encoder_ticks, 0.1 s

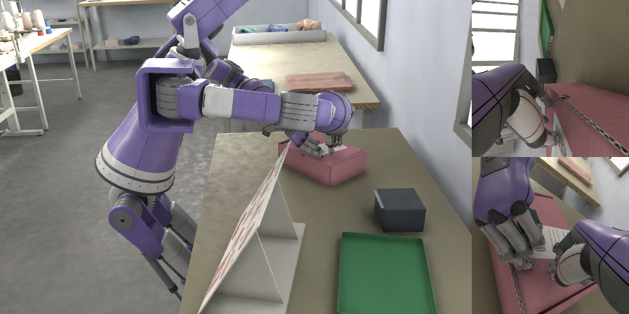R joints 111 18 -107 80 110 -36 -33, 513 79 888, 1 3 -100, 13 99 3, 0, tips 14 58 114, 21 42 64, 5 40 65, -10 38 59. L joints 64 62 -73 125 7 -23 -6, 474 106 886, 79 -3 -62, -4 99 -10, 23, tips 7 -21 124, 15 -74 125, 7 -44 74, -10 -40 66. Torso joints 439. Base. Camera 246 -1370 1579, -3 90 -43, 100 1 -5
3310,2252,828,2963,3302,1642,1674,0,14,58,114,21,42,64,5,40,65,-10,38,59,2780,2754,1213,3467,2130,1783,1974,23,7,-21,124,15,-74,125,7,-44,74,-10,-40,66,439,0,0,2048

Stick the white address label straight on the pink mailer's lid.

3309,2250,831,2956,3306,1637,1669,0,13,61,112,21,42,64,6,39,65,-10,38,59,2776,2749,1209,3449,2136,1798,1979,24,34,-20,124,15,-74,125,7,-44,73,-10,-40,66,439,0,0,2048
